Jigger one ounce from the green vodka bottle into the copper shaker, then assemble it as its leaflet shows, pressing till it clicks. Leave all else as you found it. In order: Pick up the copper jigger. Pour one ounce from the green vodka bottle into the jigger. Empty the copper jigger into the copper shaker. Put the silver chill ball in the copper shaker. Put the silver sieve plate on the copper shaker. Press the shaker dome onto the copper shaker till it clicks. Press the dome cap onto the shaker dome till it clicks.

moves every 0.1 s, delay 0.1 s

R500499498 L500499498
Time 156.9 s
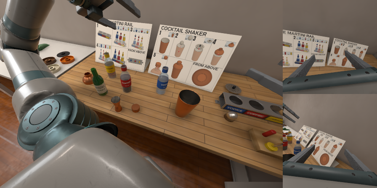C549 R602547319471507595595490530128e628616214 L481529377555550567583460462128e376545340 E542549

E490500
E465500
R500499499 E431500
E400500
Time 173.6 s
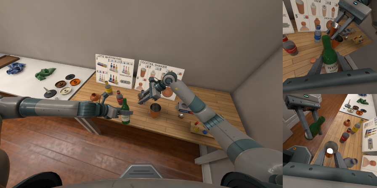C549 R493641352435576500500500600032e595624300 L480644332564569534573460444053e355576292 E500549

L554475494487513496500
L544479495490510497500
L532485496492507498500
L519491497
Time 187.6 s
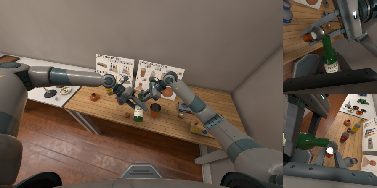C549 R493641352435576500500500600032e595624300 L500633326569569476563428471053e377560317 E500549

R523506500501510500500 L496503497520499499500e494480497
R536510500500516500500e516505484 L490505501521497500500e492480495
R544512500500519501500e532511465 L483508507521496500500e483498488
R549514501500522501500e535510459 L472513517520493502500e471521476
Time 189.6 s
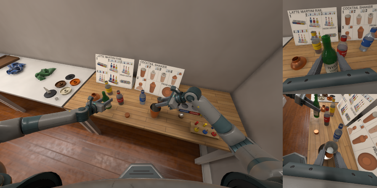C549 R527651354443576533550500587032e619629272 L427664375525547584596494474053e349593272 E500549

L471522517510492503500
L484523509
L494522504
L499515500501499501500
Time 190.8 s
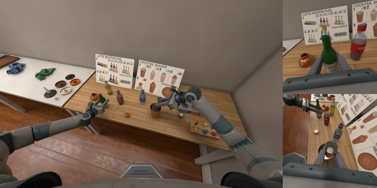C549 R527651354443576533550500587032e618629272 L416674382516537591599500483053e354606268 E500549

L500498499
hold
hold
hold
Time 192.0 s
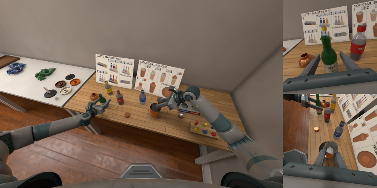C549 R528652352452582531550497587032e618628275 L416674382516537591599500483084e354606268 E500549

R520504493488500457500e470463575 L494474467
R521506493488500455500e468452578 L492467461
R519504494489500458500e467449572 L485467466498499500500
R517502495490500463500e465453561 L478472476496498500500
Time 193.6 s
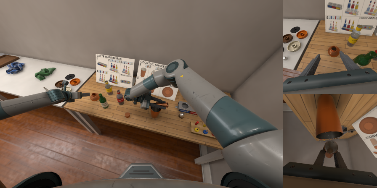C549 R541649349595532492516476596032e535568333 L377658382498577564600497506084e342571270 E500549

L517516534481492501500
R502501498501500503500 L522515532483493500500
R503506498503500512500 L521513524487494500500
R503510497506500523500 L516509517491495500500
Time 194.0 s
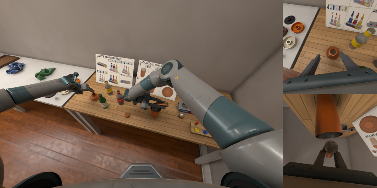C549 R540649348594532492516476596032e533568333 L381663392494588547599499514084e350572286 E500549

R504514497509500533500 L510505508
R503514497511500540500e579466510
R500512498512501543500
R496508499512501545500 L501498499
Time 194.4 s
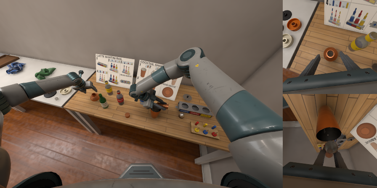C549 R542654348576565498525474593032e551556337 L385666396493591542598500518084e357573294 E500549

R493502501511501544500
R491498501511500543500
R490495502510500539500
R489492502509500535500
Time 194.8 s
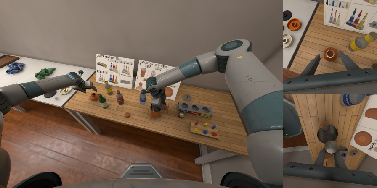C549 R539655348534594509538478590032e584548334 L384665396493590542598500518084e356573294 E500549

R484481503507500528500
R476474505506499522500
R458478509505498520500e512501494
R442488512505498520500e494510503
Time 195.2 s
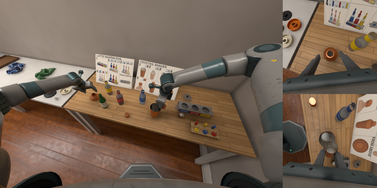C549 R532649350502599517544484588032e606547326 L384665396493590542598500518084e356574294 E500549

R431495514505497520500e485517508 Le503502503
R428498514505497521500e481523509 Le503502503
R428500514505497521500e479527509
R429503511505498520500
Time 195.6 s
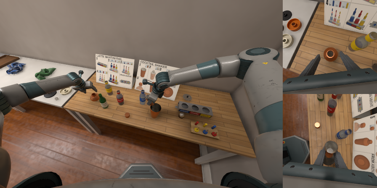C549 R509647355479595521544490589032e603551327 L384666396493590542598500518084e357574294 E500549

R430509507504498519500
R431515503504498517500e470542507
R435524498504498514500e467546505
R439531493504498511500e463548503
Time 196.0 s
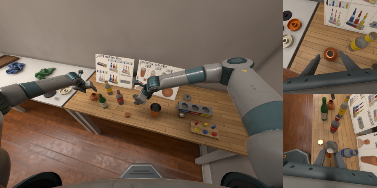C549 R485651358459588524544495590032e594563330 L384665396493590542598500518084e356574294 E500549

R442536490503499510500e462551500
R444538488502499509500e460551497
R446539487502500508500e460552493
R447539487502499507500e459551490
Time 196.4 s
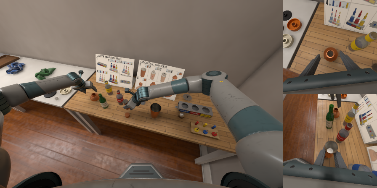C549 R464663355449582526542498591031e581579331 L384666396493590542598500518084e356574294 E500549

R448539487502500507500e459550487
R452538488502499507500e461546485
R463536490502500506500e468539485
R476533493
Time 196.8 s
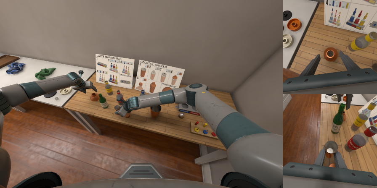C549 R447676351442577527542500591031e568595327 L384666396493590542598500518084e357574294 E500549

R488529495501500502500
R496523497
R500514498
hold
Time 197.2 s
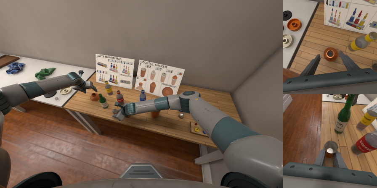C549 R442686350440575527542500591031e562605323 L384666396493590542598500518084e357574294 E500549

hold
hold
R501501499500500500521
hold
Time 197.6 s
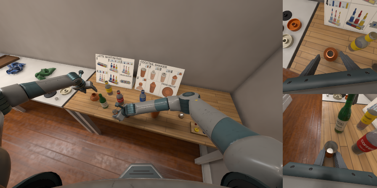C549 R442687350440575528542500591031e562606322 L384666396493590542598500518084e357574294 E500549

hold
hold
R503496498
R508485495
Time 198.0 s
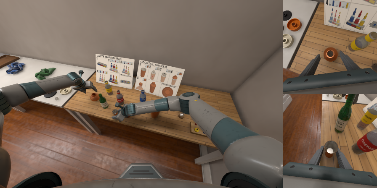C549 R442687350440575527542500591052e562606322 L384666396493590542598500518084e357574294 E500549

R515471493
R523458491500501500500e527477510
R532453490499502499503e534472511
R543456494498504499500e541472508
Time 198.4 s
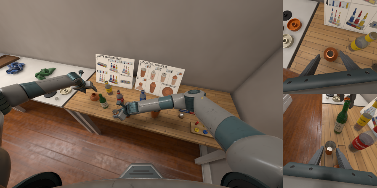C549 R447678348440575528542500591055e567603323 L384666396493590542598500518084e357574294 E500549

R553464500498507499500e547475503
R560470505497509499500
R563474506497511498504
R564475507496511498500
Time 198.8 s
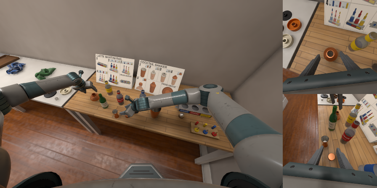C549 R468664348445577532551502586059e588593324 L384665396493590542598500518084e356574294 E500549

R564476507496511498503e550477490
R564476507497511498500e549473489
R564476507497512498503
R565478506497512498500
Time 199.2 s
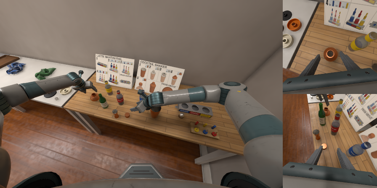C549 R489656351451579536563503578065e605585320 L384666396493590542598500518084e356574294 E500549

R566480506496513498504e545477480
R568484505496514497500e545477478
R569488504495515497503e543479475
R569493502495516497500e541484472
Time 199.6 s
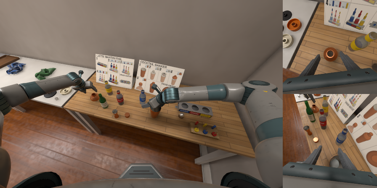C549 R509650354458582539573505568073e618579315 L384665396493590542598500518084e356574294 E500549

R570496501495517497504e539485470
R570498500495518497500e536488469
R570500500495519497503e534487469
R570502499495519497500e530489469
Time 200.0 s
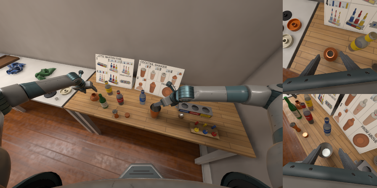C549 R533649354469586541586506551080e632574304 L384666396493590542598500518084e356574294 E500549

R569506497494520496500e528490470
R567513495494520496500e523497471
R563521493494521496504e518501475
R557531490494522496500e512508480
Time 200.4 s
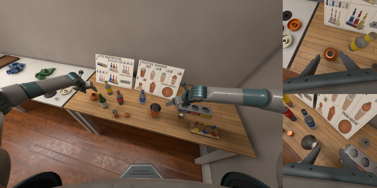C549 R559653354484590541596505526083e644571291 L384665396493590542598500518084e356574295 E500549

R551537488494522496500e507510486
R544540487494520496500
R538537487495518497500
R529531489496515497500
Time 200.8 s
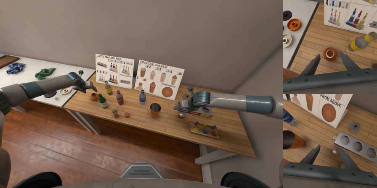C549 R574665350496593537600503504083e646573286 L384665396493590542598500518084e356574295 E500549

R521522491497511498500
R511512495
hold
hold
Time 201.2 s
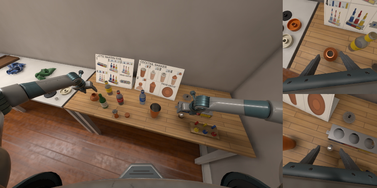C549 R581672348502594534600501492083e647577284 L384665396493590542598500518084e356574295 E500549

hold
R500499499
hold
hold
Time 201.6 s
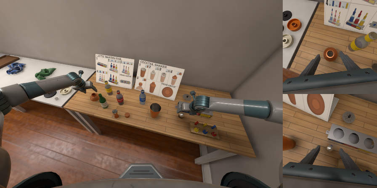C549 R581672348502594534600500492083e647577284 L384665396493590542598500518084e356574295 E500549

R499499499
hold
hold
hold
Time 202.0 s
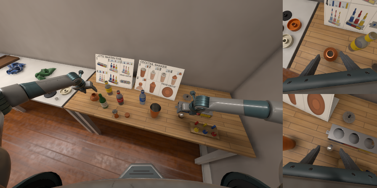C549 R581672348502594534600500492083e647577284 L384665396493590542598500518084e356574295 E500549

R500502499500500500485
R501512499
R501523500500501500479
R501530501e491514507
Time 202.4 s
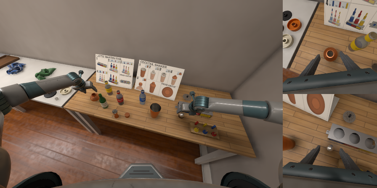C549 R581675348502594534600500492083e647578285 L384665396493590542598500518084e356574295 E500549

R501530503
R501525504
R501519503
R500511502
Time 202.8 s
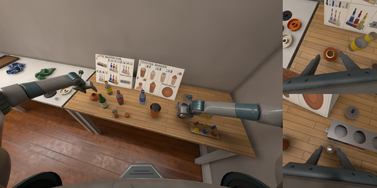C549 R581686349503594534600500491062e644583286 L384665396493590542598500518084e356574294 E500549

hold
R500501500
R500500499501500500465
hold
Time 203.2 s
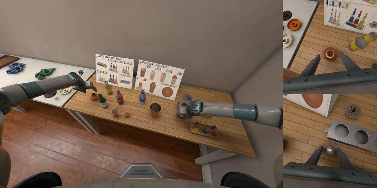C549 R581687350503594534600500491062e643584287 L384665396493590542598500518084e356574295 E500549

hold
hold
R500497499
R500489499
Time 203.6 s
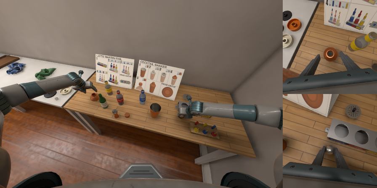C549 R581687350503594535600500491038e643584286 L384665396493590542598500518084e356574295 E500549

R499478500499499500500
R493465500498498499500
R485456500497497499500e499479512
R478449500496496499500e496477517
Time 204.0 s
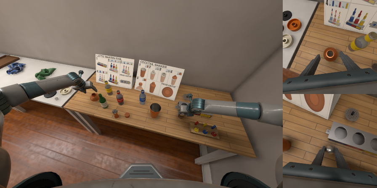C549 R580679350502594534600500493040e644581286 L384665396493590542598500518084e356574295 E500549

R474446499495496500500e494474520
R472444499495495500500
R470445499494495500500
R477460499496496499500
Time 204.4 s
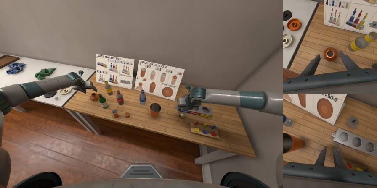C549 R571661350501596529600499498027e643573292 L384666396493590542598500518084e356574295 E500549

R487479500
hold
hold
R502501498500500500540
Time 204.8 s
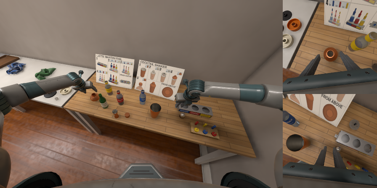C549 R566653350501597526600498501027e640569296 L384666396493590542598500518084e356574294 E500549

R508508497501501500540
R515518495503503500540
R524529493504504501518
R529535491505505501500
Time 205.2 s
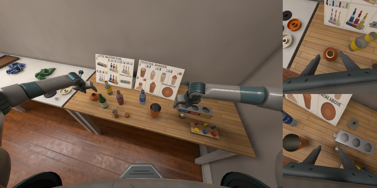C549 R571659349502596528600499498084e643572293 L384666396493590542598500518084e356574294 E500549

R530536491505505501500
R527533492504504501500
R522525494503503501500
R516518495503502500500e505504490
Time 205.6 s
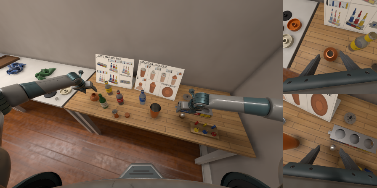C549 R579669347502595532600500493084e646576286 L384665396493590542598500518084e356574295 E500549

R509510496
hold
hold
hold
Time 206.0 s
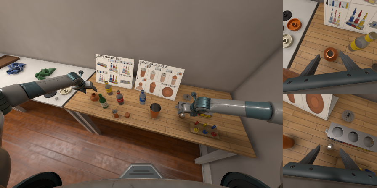C549 R582673346503594534600500492084e648577283 L384665396493590542598500518084e356574295 E500549

R502511502500501500485
R504523505500501500478
R504531507
R503531507
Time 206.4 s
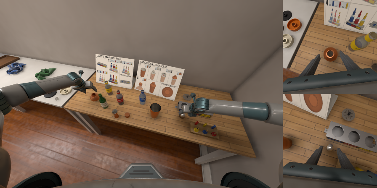C549 R583678348503594534600500491062e647578284 L384665396493590542598500518084e356574295 E500549

R501525506
R500520504
R500511502
hold
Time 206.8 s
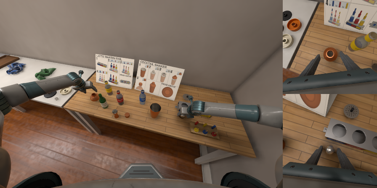C549 R583687350503594534600500491062e644583285 L384665396493590542598500518084e356574295 E500549

hold
R500500499500500500465
hold
hold
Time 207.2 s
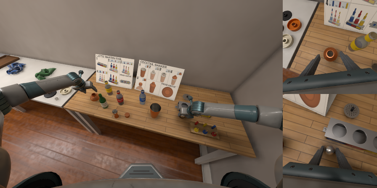C549 R583688350503594534600500491039e644584285 L384665396493590542598500518084e356574295 E500549

R500499499
R500497499
R500489499e502492502
R498477500500499500500
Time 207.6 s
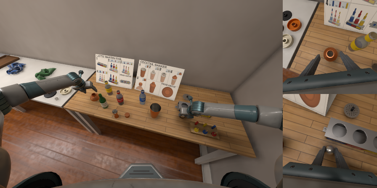C549 R583687350503594534600500491038e644584285 L384665396493590542598500518084e356574295 E500549

R492464500499498500500
R485455499497497500500
R477447500496496500500
R473443500495496500500e494477519
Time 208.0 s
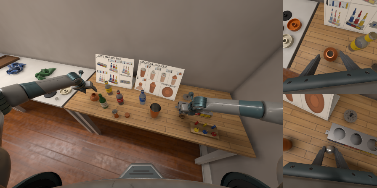C549 R579673350502595532600500494038e645577287 L384665396493590542598500518084e356574295 E500549

R470442500495495500500e490474524
R468443500494495499500
R461449500493493499500
R452458501492492499500
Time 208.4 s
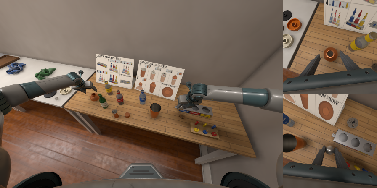C549 R570656350501596527600499499038e643570292 L384665396493590542598500518084e356574295 E500549

R444473501490490499500
R438486502489490499500e452495550
R436498501489489499500e446500549
R436505501489489500500e443504545
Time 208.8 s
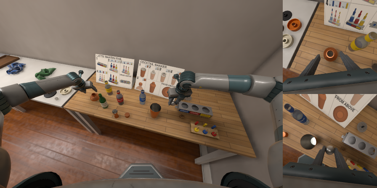C549 R551647351500599515599498511038e631567307 L384665396492590542598500518084e356574294 E500549

R441511500490490500500
R448512500492491500500
R460512500494493500500
R471509500496495500500
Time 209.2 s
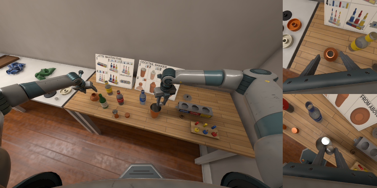C549 R531651351500600503597499523038e613569321 L384666396493590542598500518084e356574294 E500549

R484505499
R493502499
hold
hold
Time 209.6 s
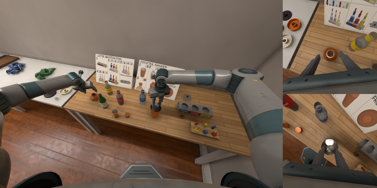C549 R525653351500600500597500526038e605571324 L384666396493590542598500518084e356574294 E500549

hold
hold
hold
hold
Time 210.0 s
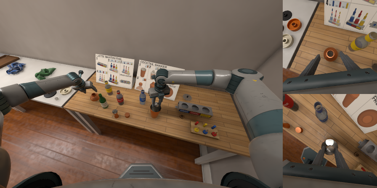C549 R525653351500600501597500526038e605571324 L384665396493590542598500518084e356574294 E500549

R502499499
hold
hold
hold
